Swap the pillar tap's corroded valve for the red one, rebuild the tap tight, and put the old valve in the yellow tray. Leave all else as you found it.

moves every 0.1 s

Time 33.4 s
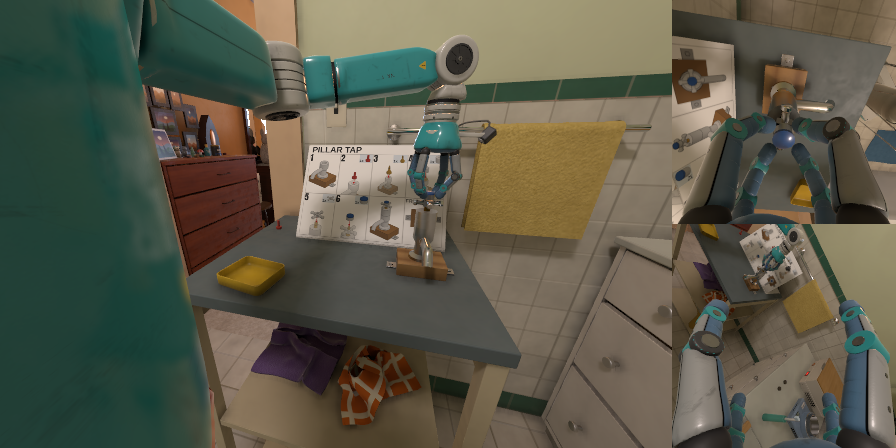C519 R613453196488541591598489518126t500427623i572500623m500572623r428500623e595492116 L550525359500600500562500422023t500518623i519500623m500481623r481500623e478481351 E555519

L499499499500499500500t500498500i498500500m500503500r502500500
Lt500496500i495500500m500505500r504500500
Lt500497501i501500501m500499501r498500501
Lt500496501m500499500
Lt500496498i492500496m500509496r506500497
L499499500500497500500t500490494i483500491m500519490r516500492
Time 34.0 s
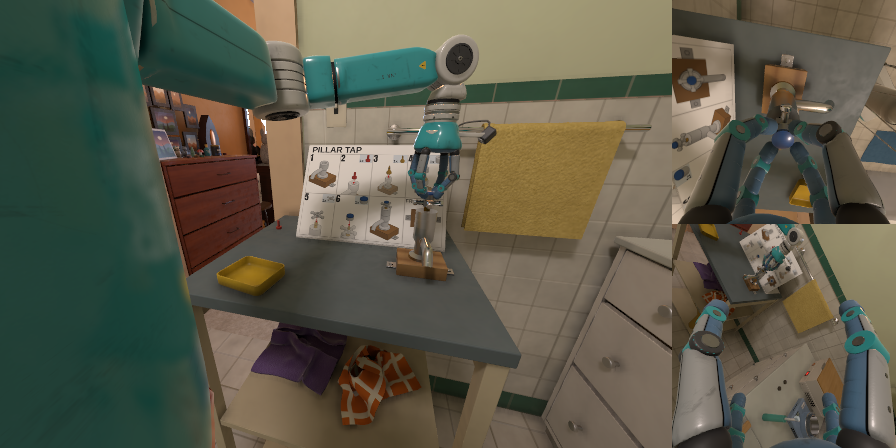C519 R613453196488541591598489518126t500427623i572500623m500572623r428500623e595492116 L550525359500600500563500422019t500515624i517500623m500482623r483500623e478481352 E555519

L499499500500476500500t500485489i475500485m500526484r524500486
L499498500501453500500t500485490i477500486r521500488
L500498500501442500500t500490495i484500492m500517491r513500494
L499498500501440500500t500490494i483500491m500518490r514500492
L499498500501440500500t500488494i481500490m500521489r517500491
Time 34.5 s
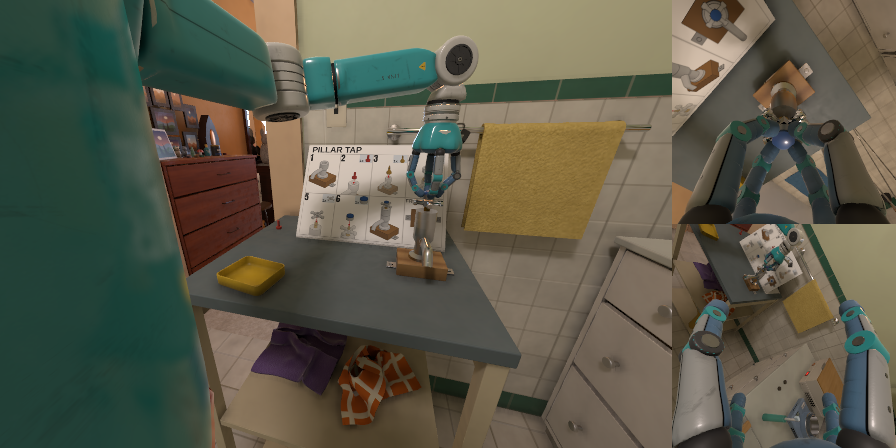C519 R613453196488541591598489518126t500427623i572500623m500572623r428500623e595492116 L550525359500600500600500491017t500515622i515500622m500485623r485500622e478482352 E555519

L499498500501440500500t500486492i479500488m500523487r519500489
L499498499501440500500i478500487m500523486r520500488
L499498499500440500500
L499498499500440501500t500485491e502505499
L499498499500440501500
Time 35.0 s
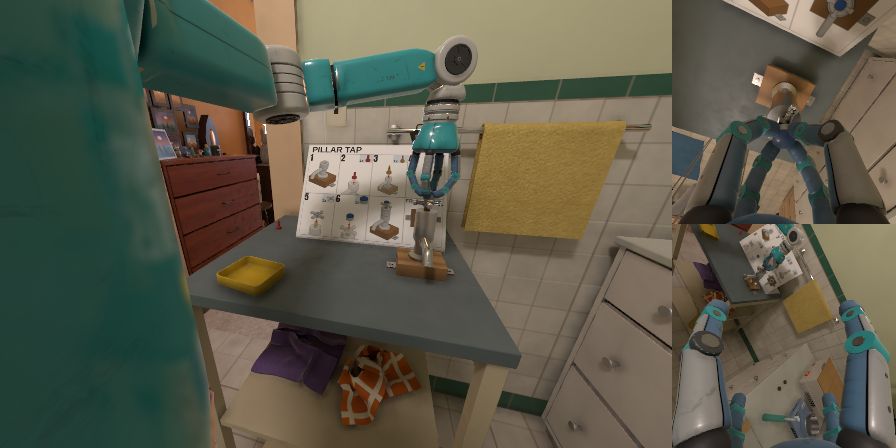C519 R613453196488541591598489518126t500427623i572500623m500572623r428500623e595492116 L550525359500600500551500586016t500515622i515500622m500485623r485500622e478483351 E555519

L499498499501440500500
L499497499501440500500
L499497499501440501500
L500498499501440501500
L500498499501440500500
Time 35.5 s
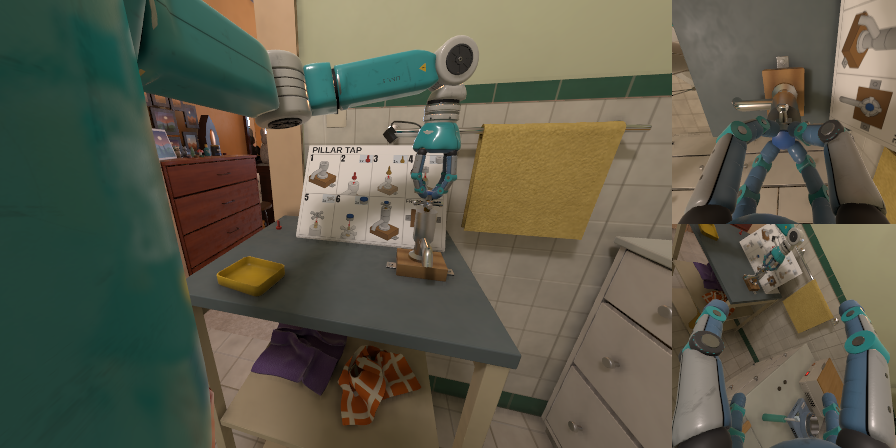C519 R613453196488541591598489518126t500427623i572500623m500572623r428500623e595492116 L550525359500600500445500584016t500514622i515500622m500485623r485500622e479484351 E555519

L499498499500444500500
L499497499500465500500
L500496499
L499495499500498500500t500488493i482500490m501520488r517500491
L499495500t500490495i485500493m501517491r513500494
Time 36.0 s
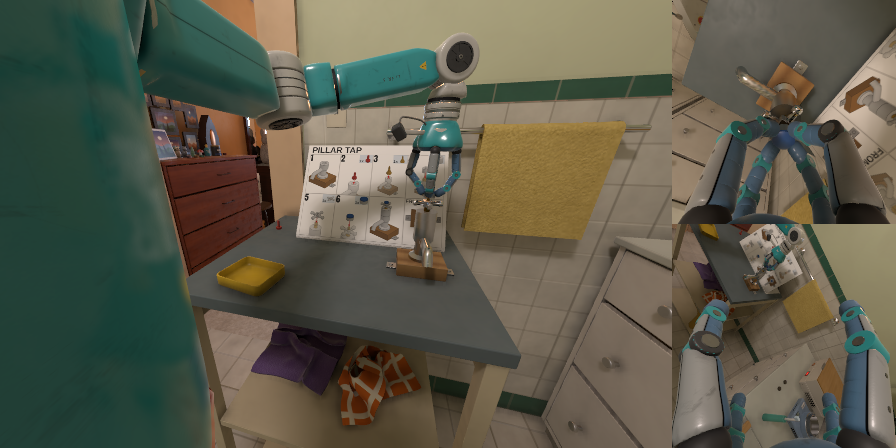C519 R613453196488541591598489518126t500427623i572500623m500572623r428500623e595492116 L550524359500600500410500543016t500514622i515500622m500485623r485500622e479485351 E555519

Lm501517491r513500493
Lm501517491
Lm501517491
hold
L499497499
